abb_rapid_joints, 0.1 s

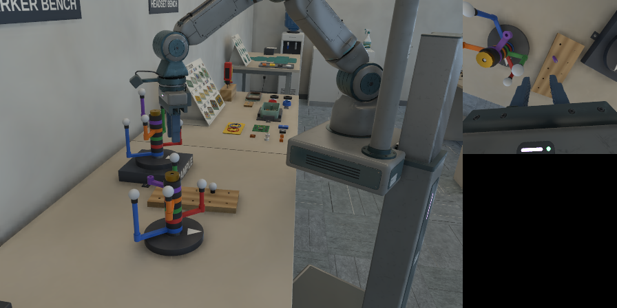R joints -52 40 15 84 -12 57 8, 336 514 238, 0 0 -100, 88 -47 0, 33. Torso joints 604. Base. Camera -360 1142 563, 58 -72 -37, -77 -63 3
MoveAbsJ [-51.6,40.5,15.4,83.9,-11.6,57.3,8.2], vmax, fine, tool0;
g_MoveTo 33.1;
Set_torso [604.1];
Set_base [0.0,0.0,0.0];

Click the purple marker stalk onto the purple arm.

MoveAbsJ [-48.2,41.3,14.3,86.5,-11.0,54.1,7.8], vmax, fine, tool0;
Set_base [-0.1,0.0,0.0];
